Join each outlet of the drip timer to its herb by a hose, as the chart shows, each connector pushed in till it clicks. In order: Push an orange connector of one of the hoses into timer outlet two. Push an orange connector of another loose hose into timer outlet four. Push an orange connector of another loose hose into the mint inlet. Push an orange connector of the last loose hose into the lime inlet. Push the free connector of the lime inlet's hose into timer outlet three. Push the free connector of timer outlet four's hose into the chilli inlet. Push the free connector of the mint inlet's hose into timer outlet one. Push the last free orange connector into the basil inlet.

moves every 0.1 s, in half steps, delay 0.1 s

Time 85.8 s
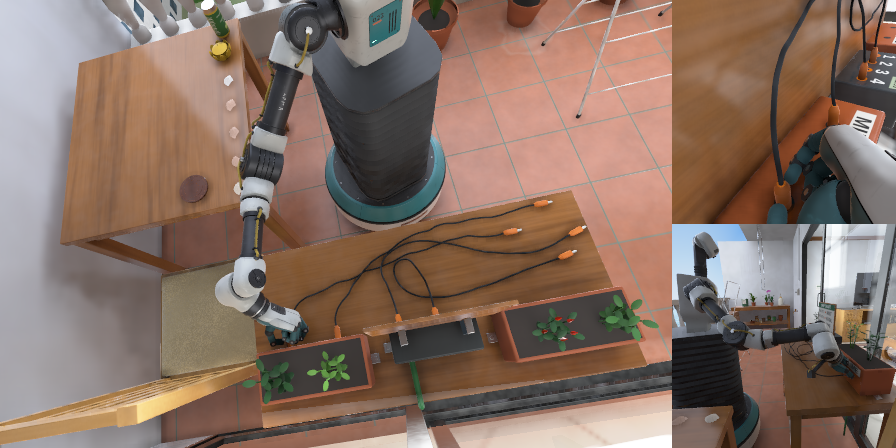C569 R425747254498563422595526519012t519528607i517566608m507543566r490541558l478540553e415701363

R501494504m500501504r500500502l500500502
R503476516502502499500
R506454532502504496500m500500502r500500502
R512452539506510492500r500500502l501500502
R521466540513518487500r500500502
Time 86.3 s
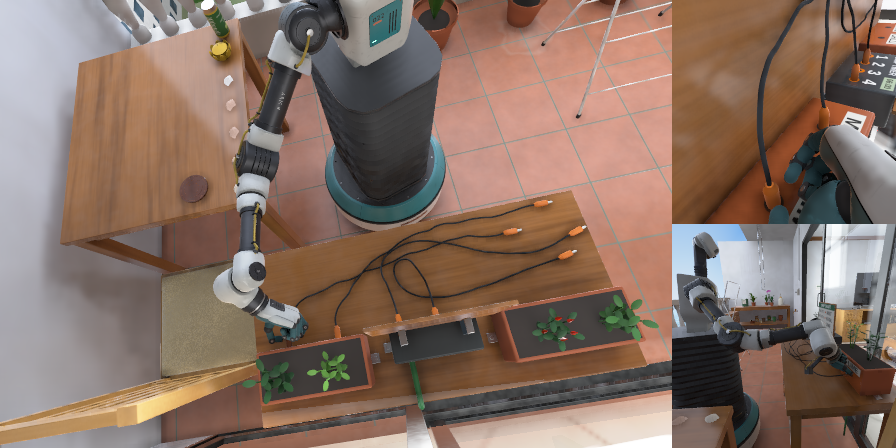C569 R425743257497563423595525517012t518528607i518566608m507544573r490541563l478540557e410702367

R527478535519522482500
R528484534520524480500r500500501l500500501
R528488531519526479500r500499501
R527490532520526478500
R527492532520526478500
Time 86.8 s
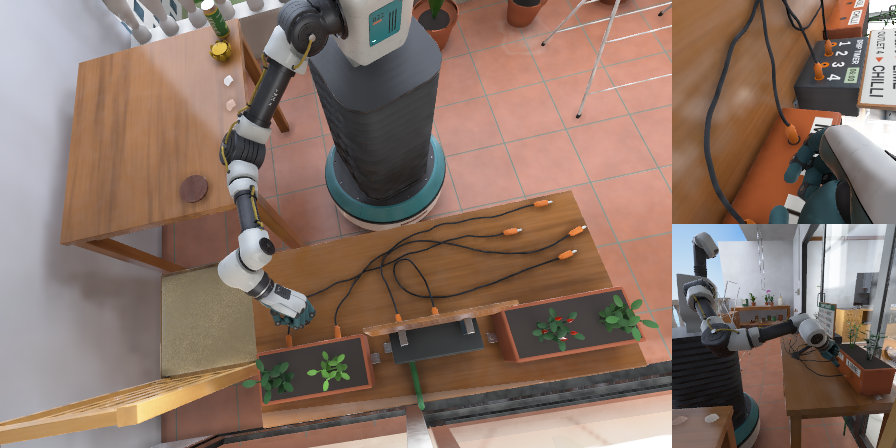C569 R431738266494575435600508500012t518528607i518566608m507543574r490541565l478540559e401701375

R530496532520526480500
R530498532520528480500
R530500532522528479500
R528500531520526478500
R528500531519526479500
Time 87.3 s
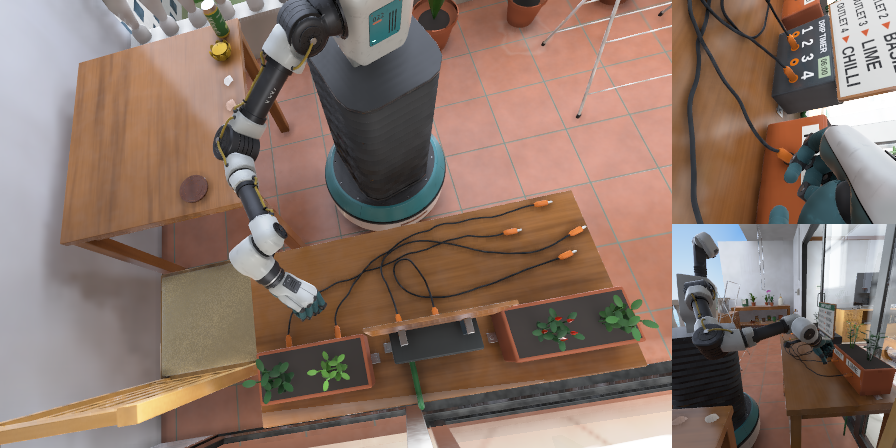C569 R439738275495588452596492475012t518528607i518566608m507543574r490540566l478540559e397701379

R528500531520526480500
R528500531522526479500
R530500532522526479500
R530500532520528480500
R528500531519528479500
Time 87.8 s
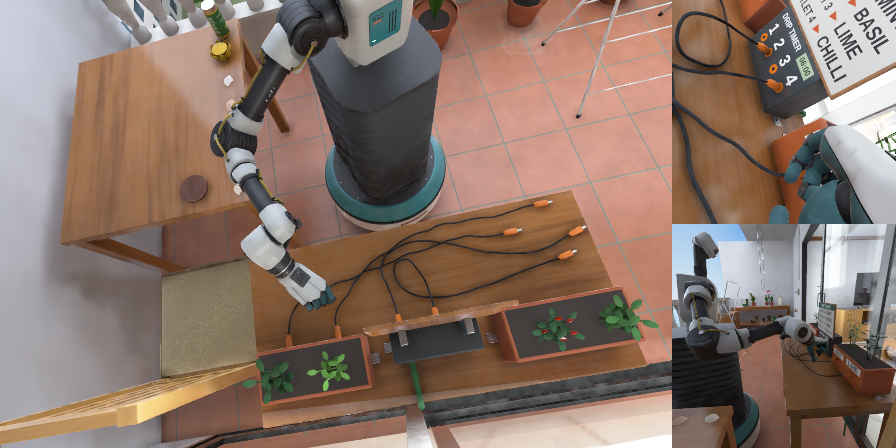C569 R446740283503595470585482450012t518528607i518566608m507543574r490540566l478540559e395701383

R530502532520526478500
R530500532522526479500
R530500532522526479500
R530502532520526480500
R528500531520526480500
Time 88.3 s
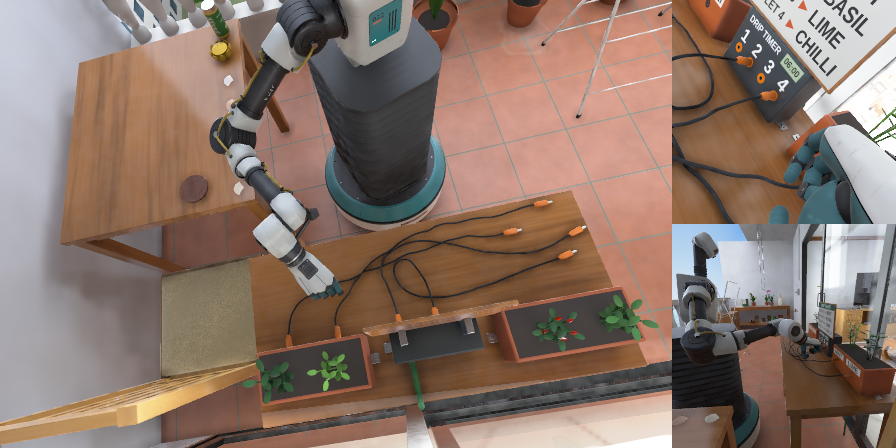C569 R454741292516598487565480427012t518528607i518566608m507543574r490540566l478540559e393703387

R528500531520528480500
R530500532519528479500
R531502534520526478500
R531500534522526479500
R532500536520526480500
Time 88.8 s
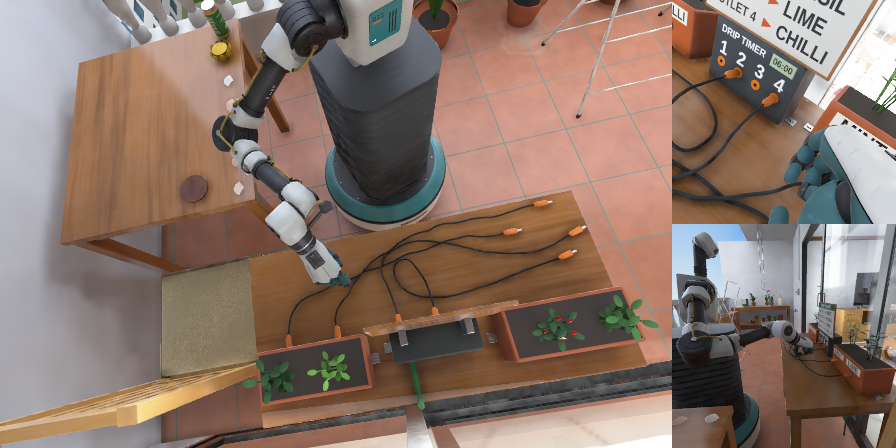C569 R463742301533594499541485410012t518528607i518566608m507543574r490540566l478540559e393706391

R535500539520526480500
R536500543520526480500
R536496543520526480500
R524496529514518486500
R510498512
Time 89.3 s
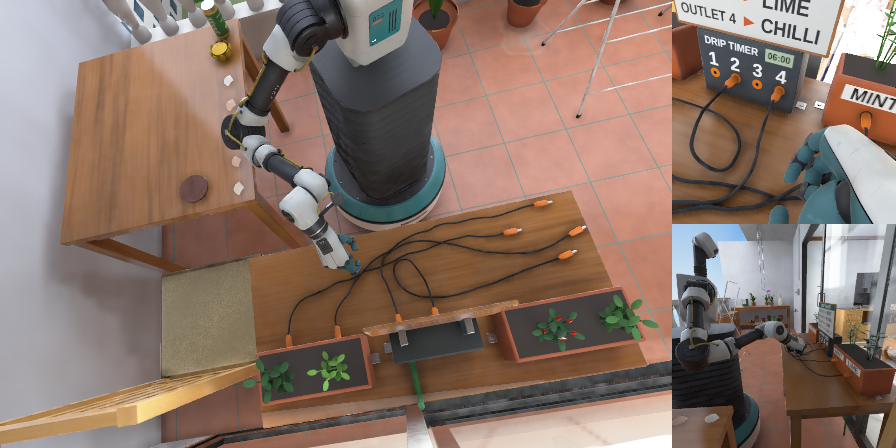C569 R472742311550586506516498401012t518528607i518566608m507543574r490540566l478540559e396713397

R503498503
hold
hold
B501503500
B503511500
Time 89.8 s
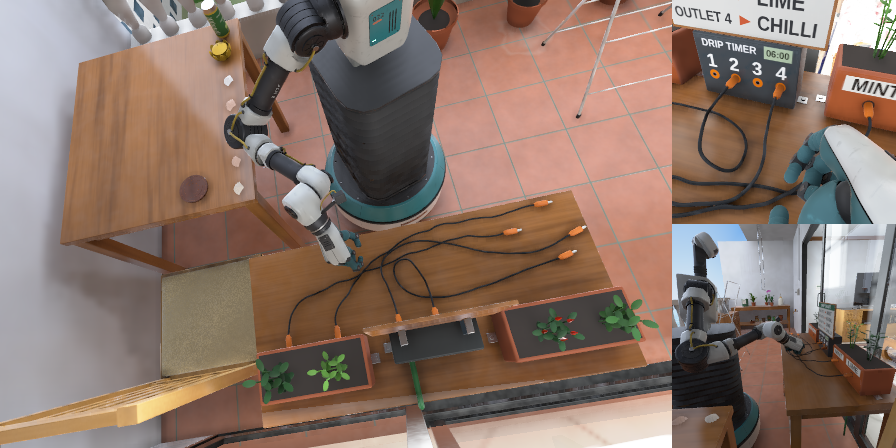C569 R473742312553585507513500401012t518528607i518566608m507543574r490540566l478540559e397714398

B506520499
B510529499
B512537499
B514544498
B517551498
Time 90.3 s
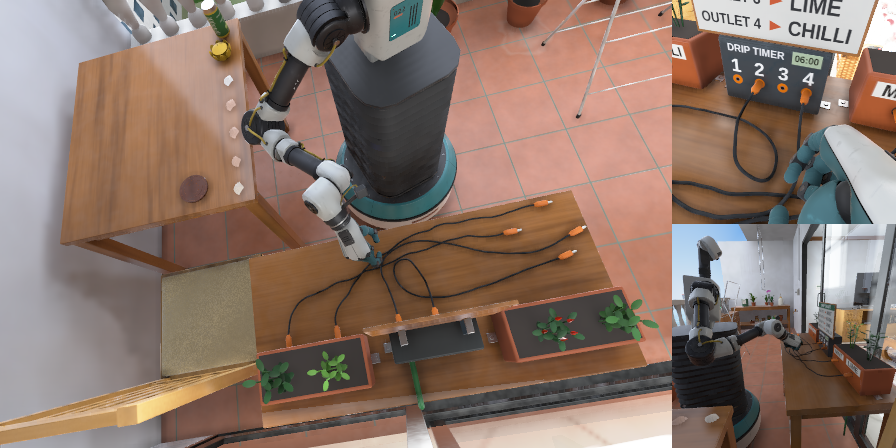C569 R488742315553585507513500401012t518528607i518566608m507543574r490540566l478540559e410715401

B518556498
B519560498
B521563498
B522566498
B521566498
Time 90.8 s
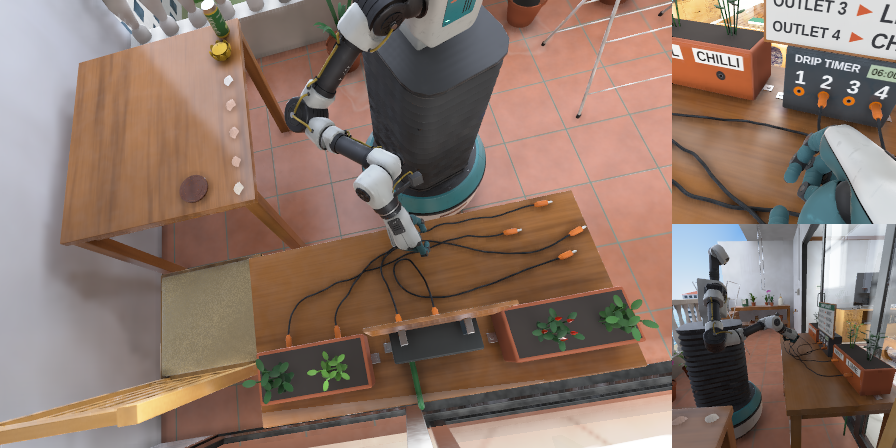C569 R524742321553585506512500401012t518528607i518566608m507543574r490540566l478540559e448714408

B520565498
B520561498
B519558498
B517553498
B515548498
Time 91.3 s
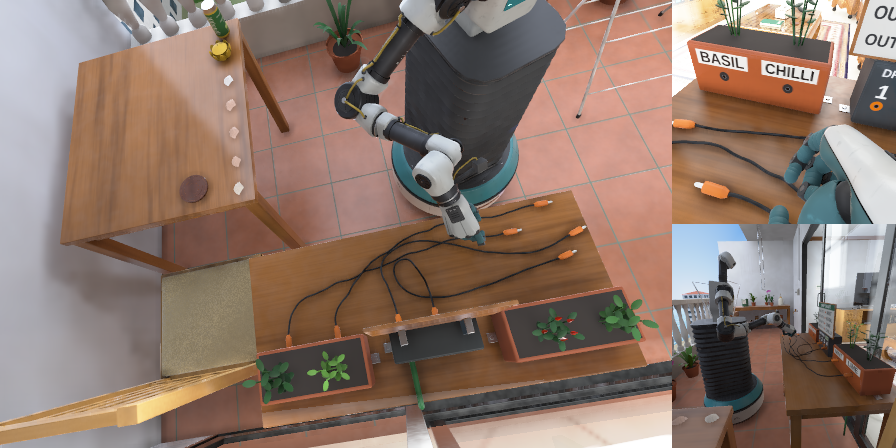C569 R554742326552585506511500401012t518528607i518566608m507543574r490540566l478540559e476714413

B513541499
B511533499
B508525499
B505516500
hold
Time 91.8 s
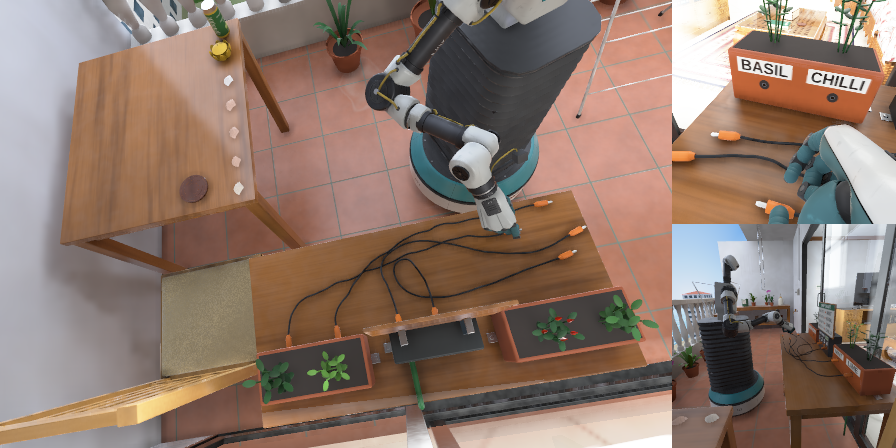C569 R574742329552585506511500401012t518528607i518566608m507543574r490540566l478540559e498714417

hold
hold
hold
hold
R502540490500496500500
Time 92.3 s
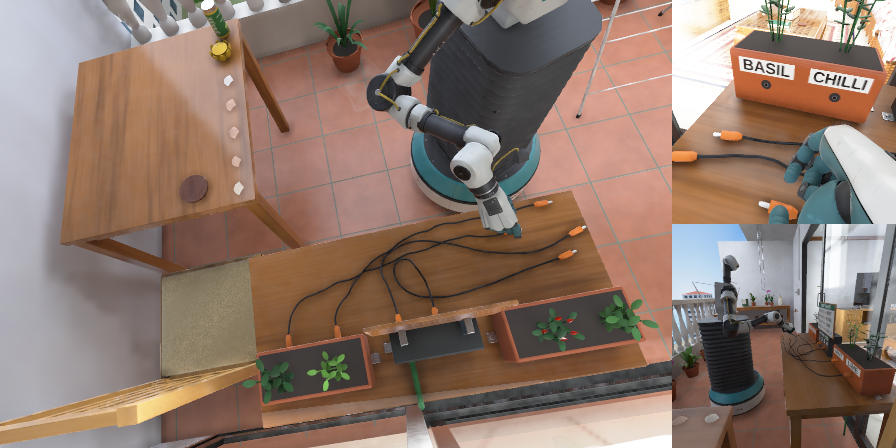C569 R574742329553585506511500401012t518528607i518566608m507543574r490540566l478540559e499714417

R500582479500492500500
R501584483500492500500
R500554494
R498526501
R500506503
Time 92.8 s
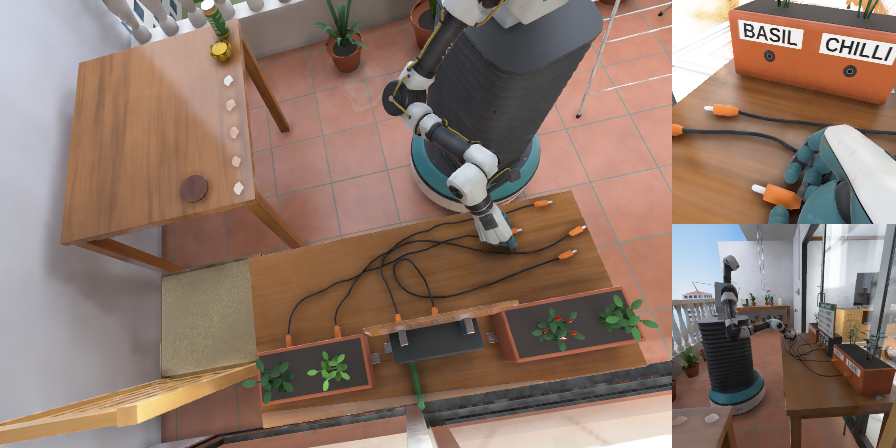C569 R574759326552585509516500401012t518528607i518566608m507543574r490540566l478540559e509724419

hold
Rt500505500i501495500
hold
Ri500495500
R501496502i500495500
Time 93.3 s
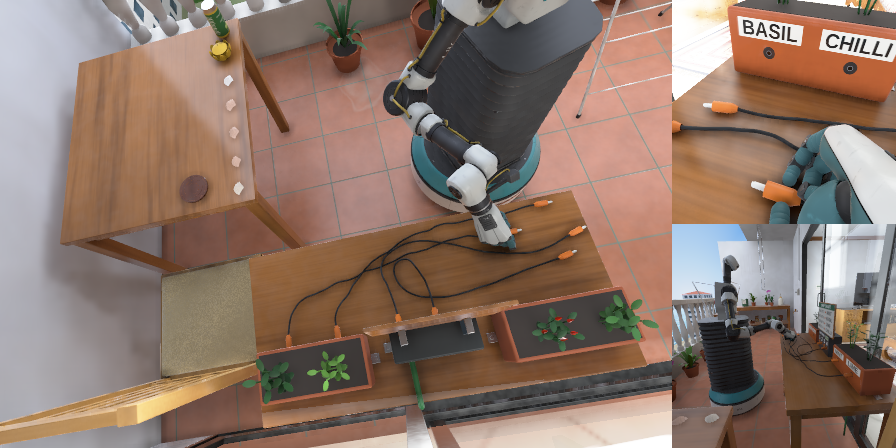C569 R574759326552585508515500401006t518532607i518562608m507543574r490540566l478540559e509724420

Rt500501500i500495500
Rt500502500i500499500
Rt501508495i502491495m500500499r500500499l501500499
Rt502518488i504483487m500500497r500500497l501500498
Rt504525482i506476480l501500497
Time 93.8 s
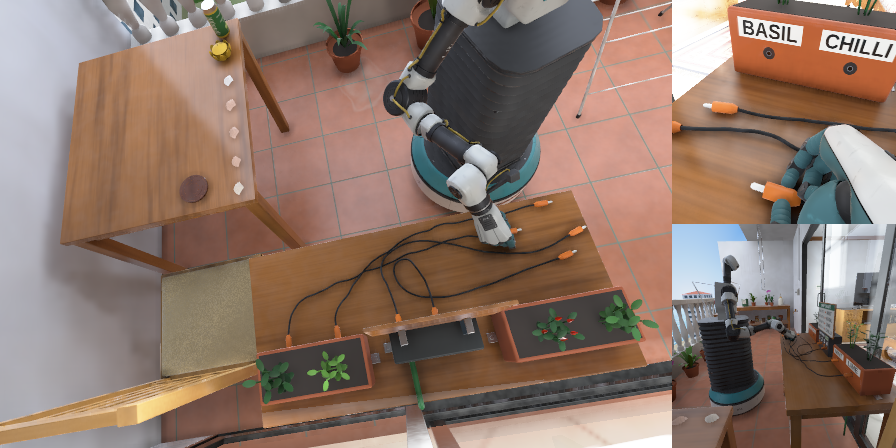C569 R574759326552585508515500401002t518534606i519558608m507543574r490540565l479540559e510724419

Rt503524484i505477482m500500497r500500497
Rt503526483i506475481m500500497r500500497l501500498
Rt502522486i505477484m500500497l500500498
Rt502518489i504480487m500500497r500500497l500500498
R501494502t501514492i503484490m500500497l500500498
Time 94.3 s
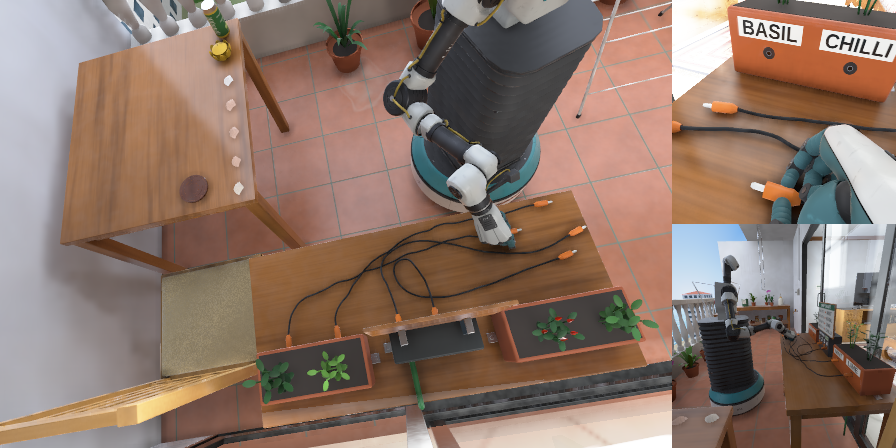C569 R574759326552585508515500401002t518535606i518558608m507543569r490540561l479540555e510724420

R497480503500504500500t501512493i503486491m500500497r500501497l500501498
R494464502500508500500m500500497r500501497l500501498
R487460501500516500500
R482464495502522499500m500501498r500501498l500501498
R476468491503528497500
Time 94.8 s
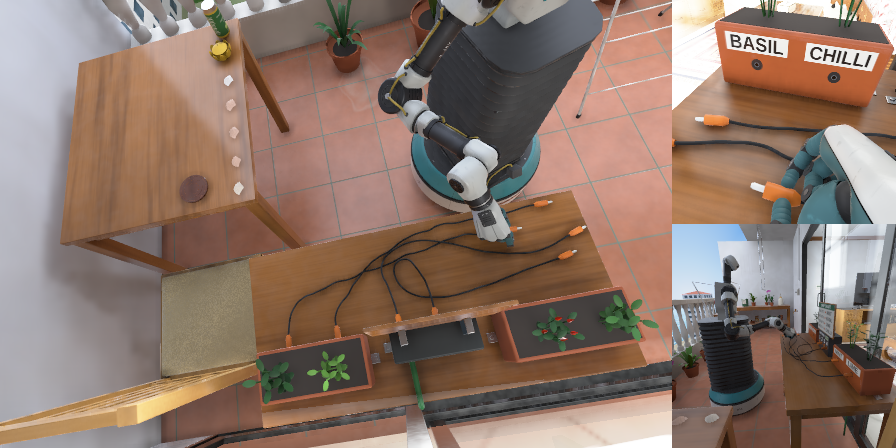C569 R571753326553585504507500400002t518534606i518558608m507543565r490541557l478541552e506721419

R474470488503532497500
R471470485502536499500m500501499r500502500
R471472485502536499500
R471472485502536499500t501513493i503485491
R468472485502538499500t502515492i504484490
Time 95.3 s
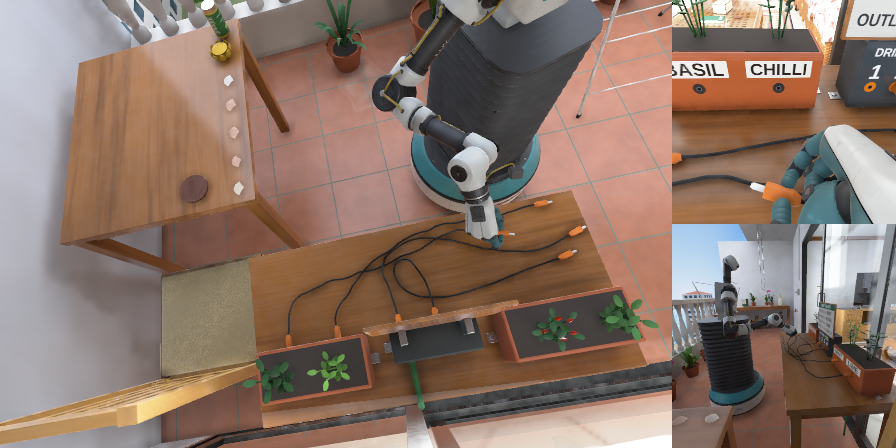C569 R564746321554584489476503403003t518534606i518558608m507545563r490543556l478541551e502718419

R466474485502538499500
R461476486503536497500t502518490i504482488
R455482489503536497500t502519488i504481486
R444486491503538500500
R435492493503538500500
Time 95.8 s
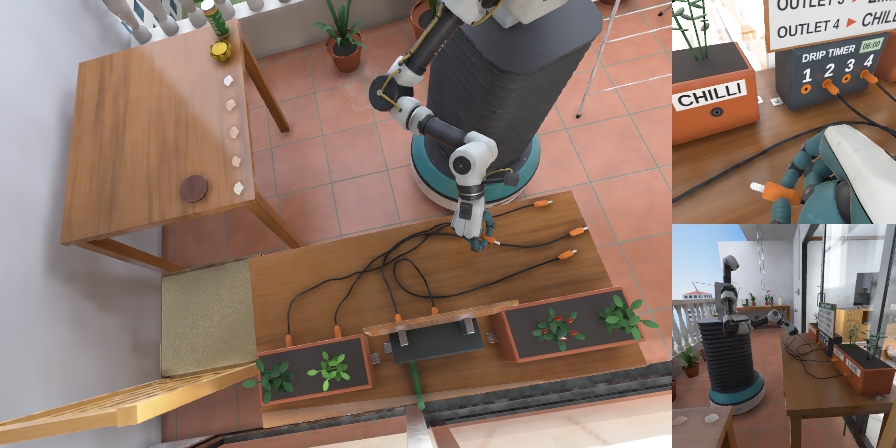C569 R552740316549583473444506417003t518534606i519558608m507545563r490543556l478541551e500715417

R428494494502536499500
R424496495503536497500t502515491i503484489m500500499r499501499
R424496495503538497500t501512494i502486492
R424496492502538499500r500500499
R427498490503536500500
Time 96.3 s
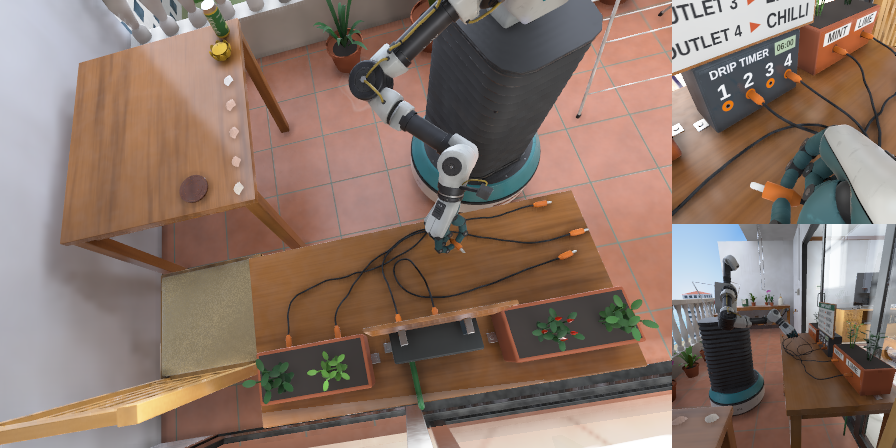C569 R532740313538583460419509441003t518534606i519558608m507545562r489544556l478542551e488699415

R430500481504534499500
R435502469502532499500
R445504452502528499500
R457510442502524499500t502514492i502485490m500500501
R465514430500520500500t502517490i502483487
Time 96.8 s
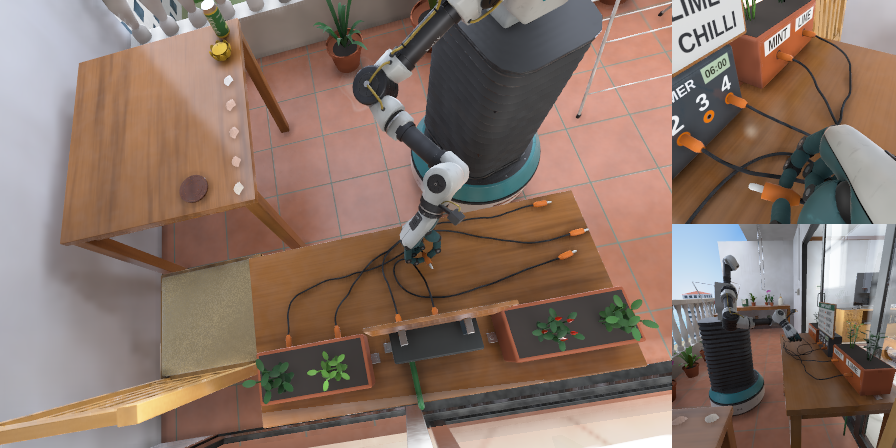C569 R514741304527584452406512467003t518534607i520558609m507545562r490543555l478541551e490700411

R468518419500520500500t503520488i504480485
R477518416500518500500t502522486i505478483
R485516420501514502500t503525483i506477481
R493514429500508503500t503526482i506475479
R500512439498504501500
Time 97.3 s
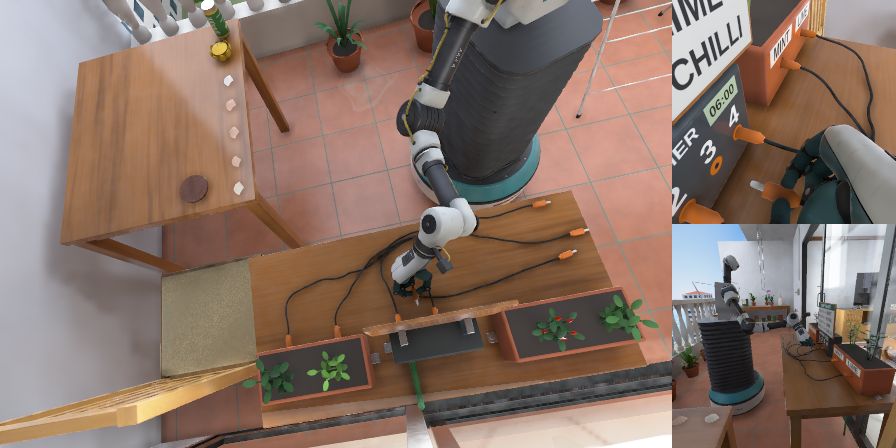C569 R507747282520584450402513482003t518534606i518557608m507545563r490543555l478541551e518715394

R504508462
R505500485
Ri506475479
R500494503498502501500t502522486i505478483m500500499l500501500
Rt502518489i504481486m500501498r499501498l500501499
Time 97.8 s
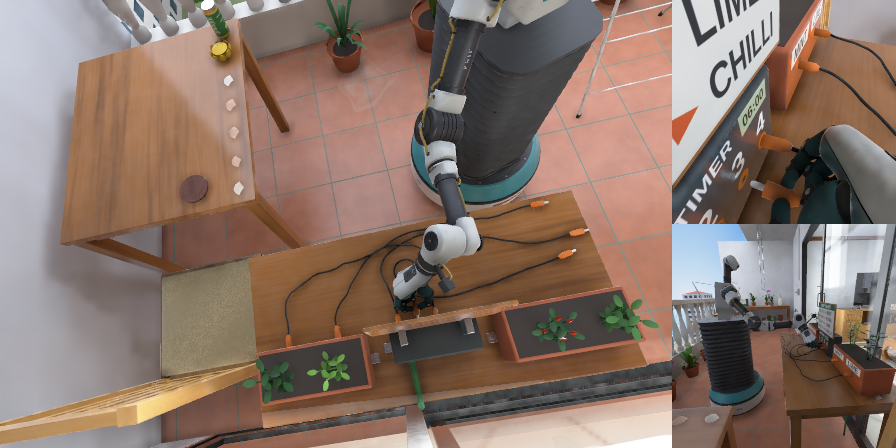C569 R507749275519584450402512483003t518534607i518558608m507545563r490543555l478542551e528713385

Rt501513492i503485490
Rt501512493i503487491m500500499r500500499
Rm500499501r500500501
hold
hold
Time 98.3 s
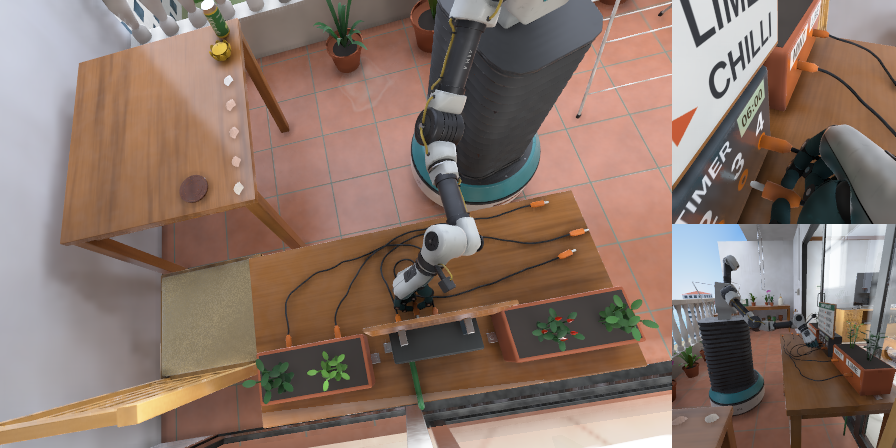C569 R507749275519584449402512484003t518534606i518558608m507545562r490544555l478543550e528713385

R500494497504496502500
R500492494510494502500
R502490493t501512494l501499501
R502494496
R502496496
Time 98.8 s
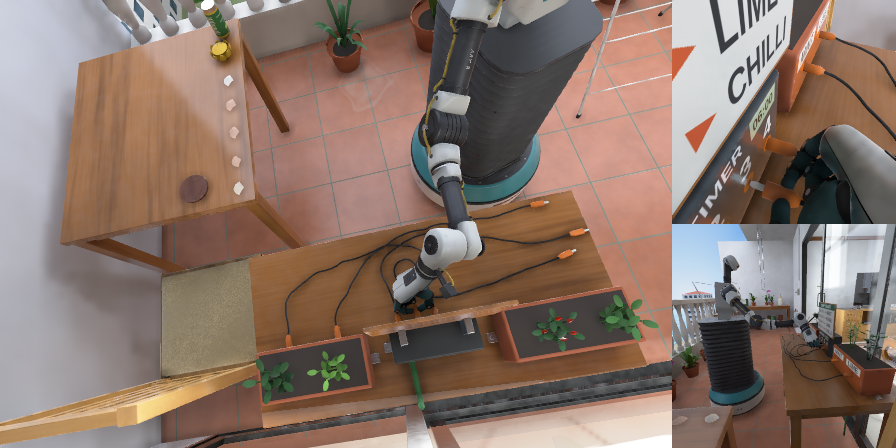C569 R507749274519587454402512482003t518534606i518557608m507545562r490544555l478542550e530711382

R503494495
R505494493
R505494493
Rt501515492i503484489
R505492496t502518490i504482487r500499500
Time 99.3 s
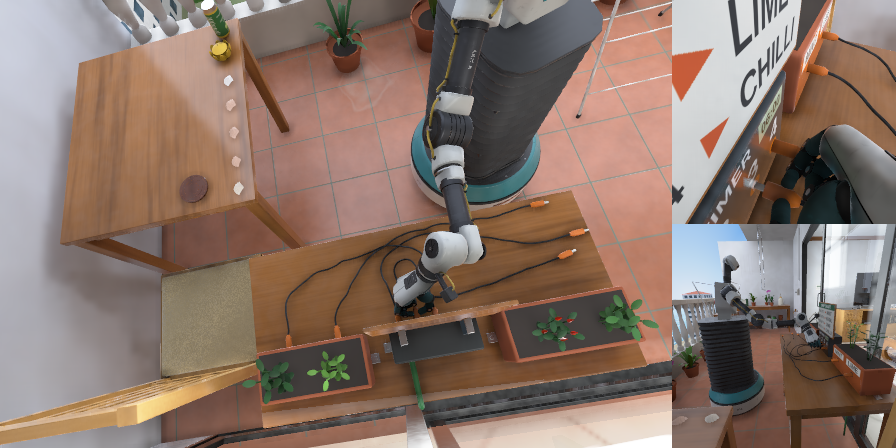C569 R507749272519587454402512482003t518534606i518558608m507545562r490544556l478542550e533709380

R503494497t502520488i505480485
Rt503523486i505478482
Rt504526483i506475479
R506492492
R510490484
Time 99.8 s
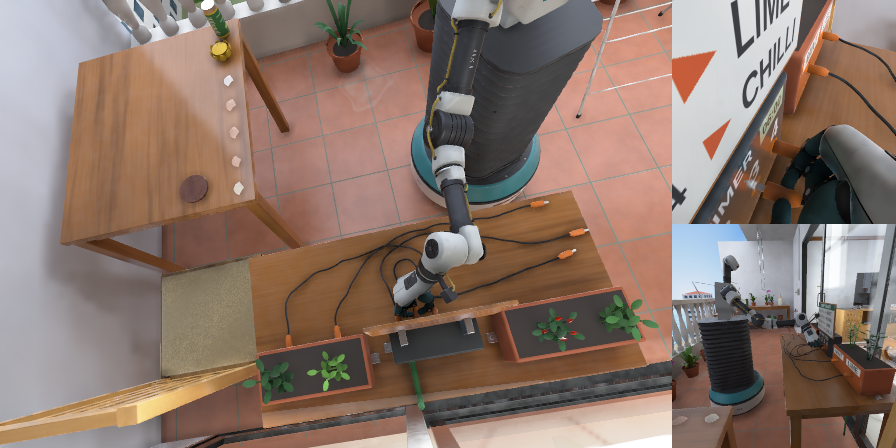C569 R507749272519587454402512482003t518534606i518558608m507545562r490543556l478541550e533709380

R511490482
R514490480
R514490477
R516490476t505526481
R515492481
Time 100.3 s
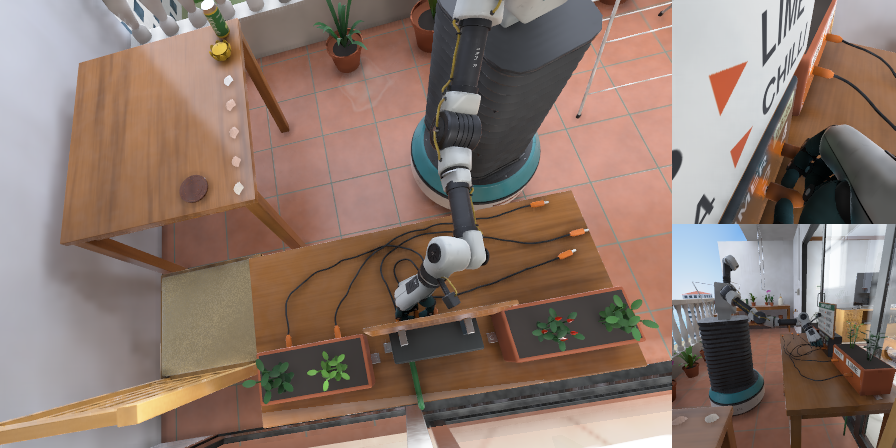C569 R508748269518587455402512483002t515535606i518559609m507545562r490543556l478541550e538705375

R514490485
hold
hold
R504492499t505519488i505478485
R497494508t502507497i502491496
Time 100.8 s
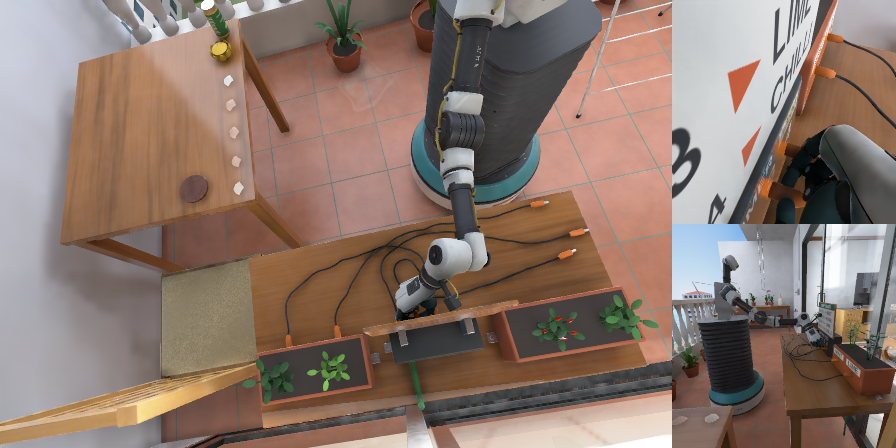C569 R508748269518587454402512483002t515536605i518559609m507545562r490543556l478541550e538705375

R496494511t500499500i500501500
Rt499496501i499503500
Rt499495500i499504499
hold
Ri500503500
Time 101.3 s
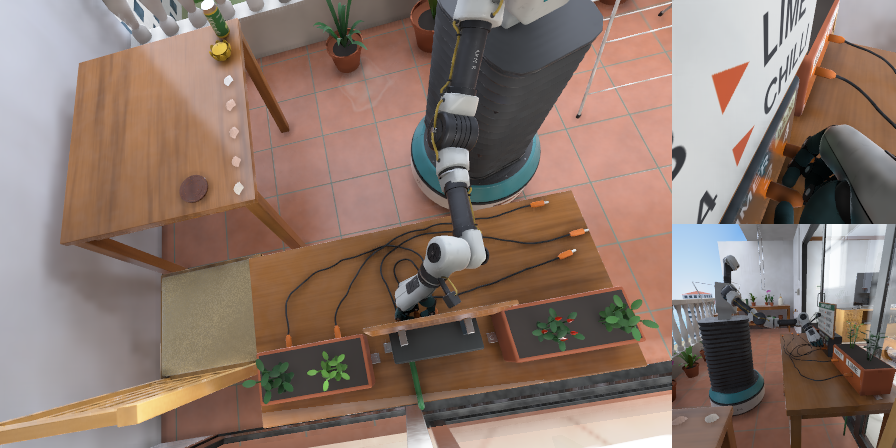C569 R508748269519586454402512482006t515532606i518561608m507545562r490543556l478541550e535707377

hold
R500494506i499503501
R506474516500496500500i499504501
R514452528500492500500t500496500i499507501m500499503r500499502l500499501
R537450542497482500500t502497501i500503500m500499506r500497503l500499503
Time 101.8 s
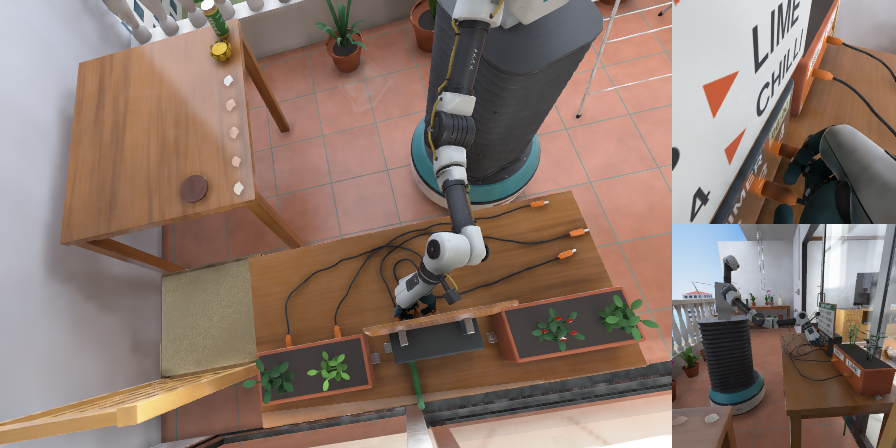C569 R508745271520587454403512480010t515530606i517565609m507545562r490543556l478541550e533708379

R562464552497472500500i500500499r500498506l501498506
R580480558497466500500m500500506r500499504l500500504
R590488557497462500500t501500500m499500506r500500503l501500503
R591494553497460500500m499500505r500500502l500500502
R592496547497458500500m500500503r500500502
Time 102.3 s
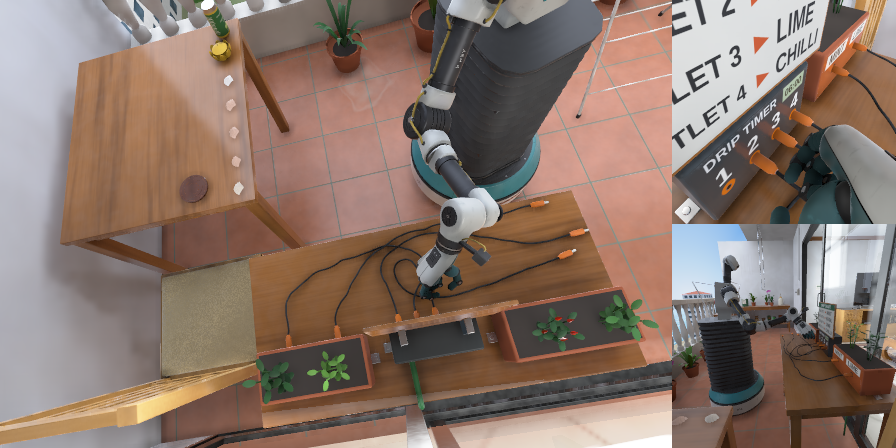C569 R527739285531586459412510454013t517528606i517566608m506544572r490540562l478540556e522717393

R592500544497458500500m500500502r500500502l500500502
R592500541497460500500r500500502
R591500540497460500500r500500502l501500502
R591500540496460501500r500500502
R590502538496460501500
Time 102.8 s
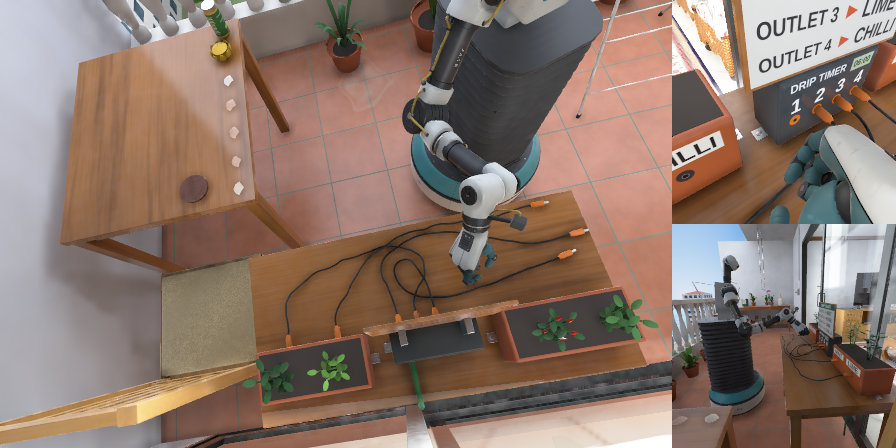C569 R551740297544585471434508425012t517528606i517566608m506544574r490540565l479540559e522723402

R590502538497460500500
R591502540497460500500l500499500
R590500538496460498500
R590500538496460498500
R590500538497460500500
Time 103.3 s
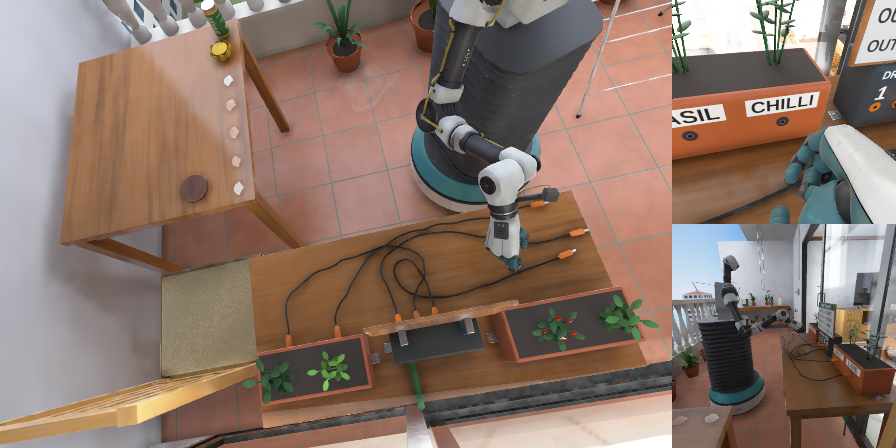C569 R576741307552584485466505406012t517528606i517566608m506544574r490540566l479539559e531730407

R590502538496462501500
R590506538496462501500
R589516541497464500500
R588526543497466500500
R589538544497468500500
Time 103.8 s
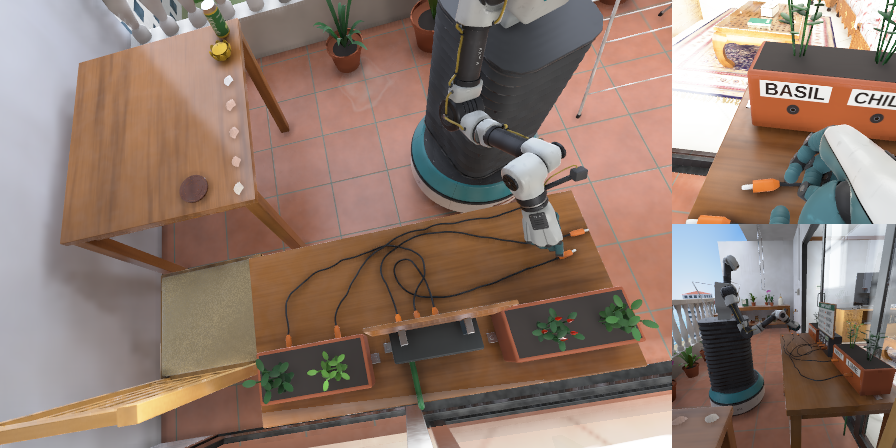C569 R600744318554584501500502400012t517528606i517566608m506544574r490540566l479539559e548736412

R582540542498472501500
R552526529498482501500
hold
R500498503
hold
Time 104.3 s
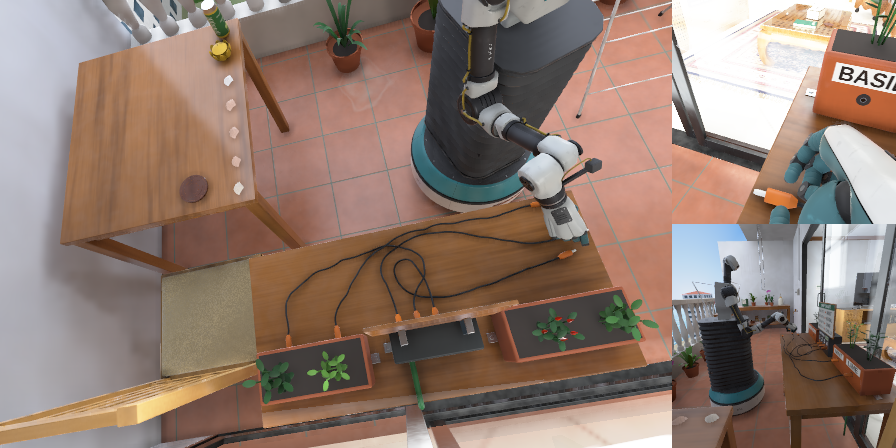C569 R613751325552585509517500401012t517528606i517566608m506544574r490540566l479539559e562738418

R502498499
R503512492502494499500
R505526488502490499500
R502532490500492500500
R502530496
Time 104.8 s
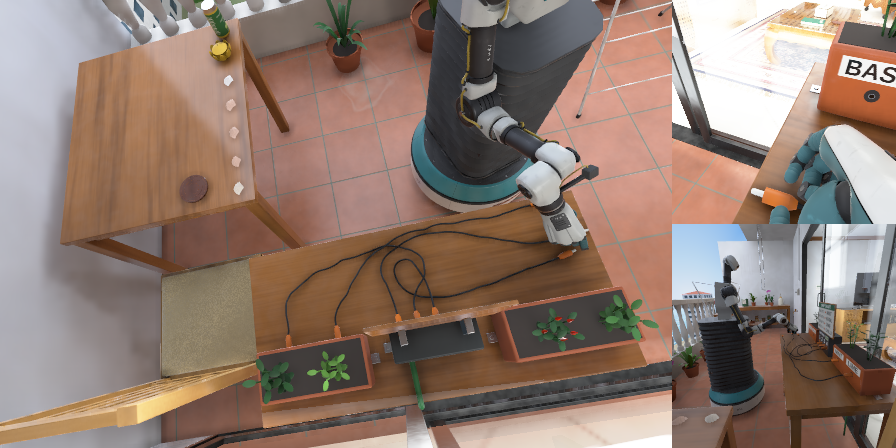C569 R614756323552584512521501402012t517528606i517566608m506544574r490540566l479539559e560737415

R501518502
hold
hold
Rt501505500i501495500
hold
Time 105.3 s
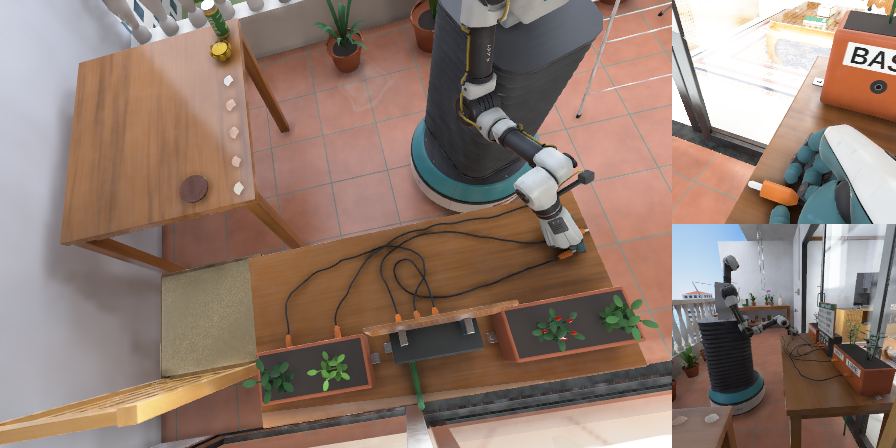C569 R614759323552585512522501402012t517528606i517566608m506544574r490540566l479539559e560737416

Ri501495500
Rt500502500i500495500
Ri500495500
Rt500499500i500499500
Rt501509495i502489494m500500498r500500499l500501499
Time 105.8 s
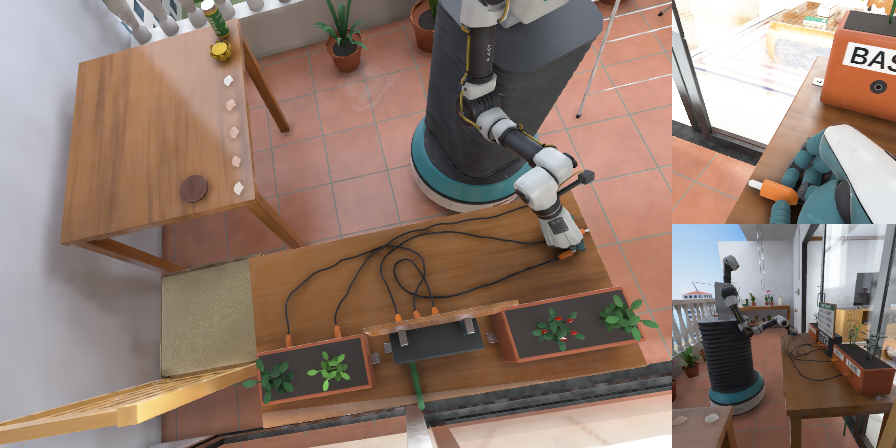C569 R614759323552585512522501402005t518532607i518559609m506544574r490540566l479539559e560737416

Rt502520488i504480486m500500497r500500497l501500497
Rt504527482i506475480m500500497
Rm500500497r500500497l501501497
Ri506475481m500500497r500500497l501501497
Rm500500497
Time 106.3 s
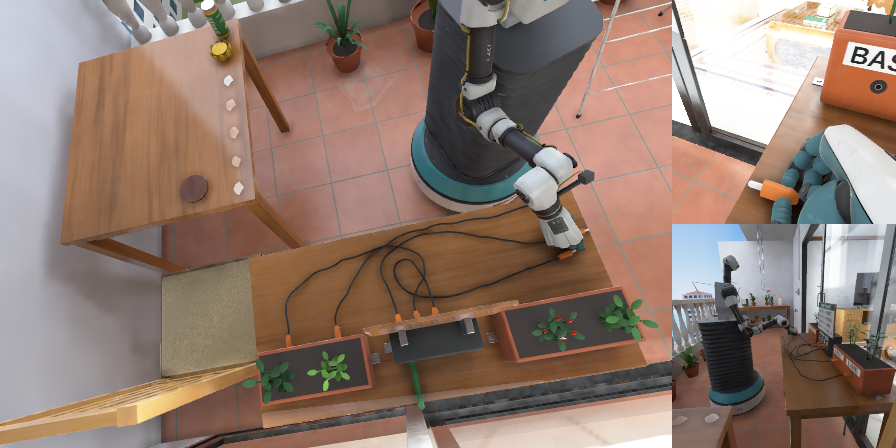C569 R614759323552585512522501402002t518534606i518558608m506544570r490540563l479540556e560737416

Rm500500497r500500497l500500498
R500494503
R498482504500504500500i507474479m500500497r500501497l500500498
R497468503502508499500
R492466499502516499500m500500497r500501498l500501498
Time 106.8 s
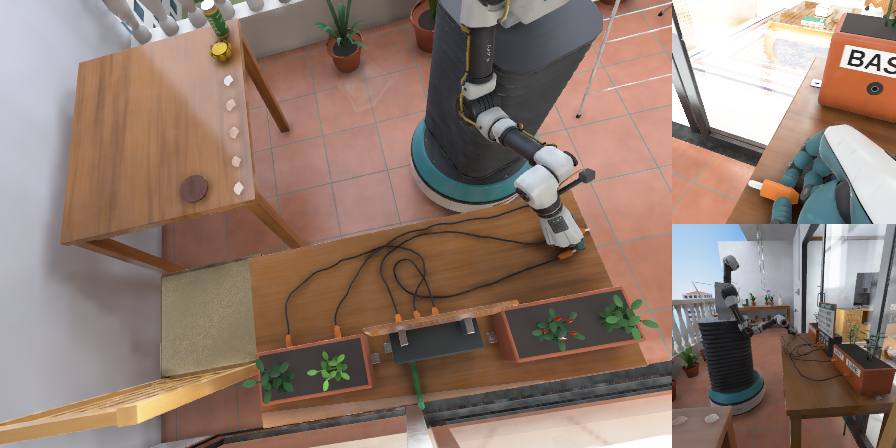C569 R614757323552584511520501402001t518535606i518559608m506544566r490541559l479540553e560737416

R488472495503524497500
R484480490505530496500
R482484486505534496500m500501499r500501499l500501499
R482486486505536496500
R482486486506536498500
